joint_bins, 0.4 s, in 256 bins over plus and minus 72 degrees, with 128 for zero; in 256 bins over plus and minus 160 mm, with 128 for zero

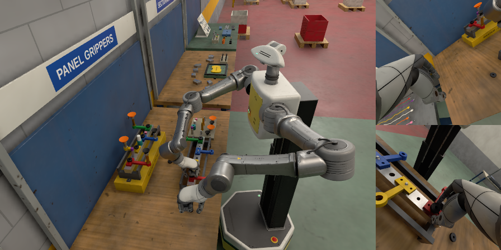R joints 83 0 -79 64 117 -88 -102, 486 180 111, 0 0 -100, -100 5 0, 21, tips 14 25 134, 16 78 136, 7 47 80, -11 44 71. L joints 91 117 -99 121 95 -40 11, 502 554 331, 0 0 -100, -98 20 0, 26, tips 14 -21 134, 16 -80 136, 7 -47 80, -11 -44 71. Torso joints 843. Base. Camera 500 1126 1134, -1 -81 -58, -100 5 -5

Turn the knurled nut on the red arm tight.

128 128 128 128 128 128 128 52 128 128 128 128 128 128 128 128 128 128 128 128 128 128 128 128 128 128 128 65 128 128 128 128 128 128 128 128 128 128 128 128 128 128 128 128
